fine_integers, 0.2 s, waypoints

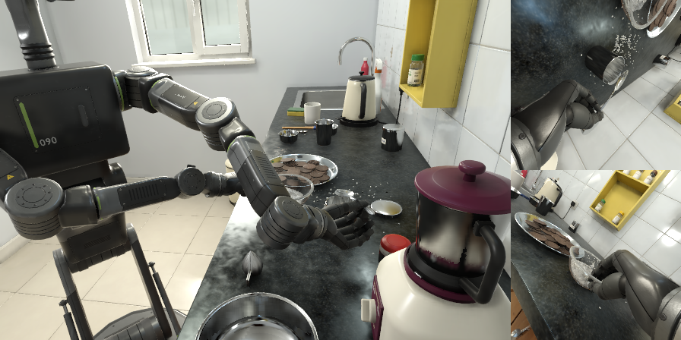R 323 404 960, 10 57 -82, 14 80 58, 0, tips 16 41 124, 22 54 125, 5 56 125, -12 62 121, -28 52 109. L 611 464 1034, 22 96 20, 25 -25 94, 0, tips 17 -41 124, 19 -54 121, 3 -49 118, -12 -73 122, -28 -75 109. Camera 980 -40 1410, -76 50 -42, 57 82 -6
32323,40393,95987,2630,29305,9276,0,1577,4078,12408,2196,5417,12545,468,5636,12484,-1178,6195,12095,-2781,5229,10889,61118,46399,103387,-5051,-18832,-23861,0,1690,-4125,12426,1899,-5391,12087,314,-4950,11823,-1241,-7259,12163,-2786,-7516,10945

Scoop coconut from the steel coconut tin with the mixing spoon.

32348,40397,95973,2646,29300,9309,12,2046,6469,11345,1899,3226,11442,469,5149,12275,-1152,5793,11932,-2778,5240,10891,61228,46230,103594,-4236,-19360,-24078,0,1782,-6400,11399,2009,-4348,11582,492,-4178,11281,-1216,-7253,12163,-2775,-7597,10938
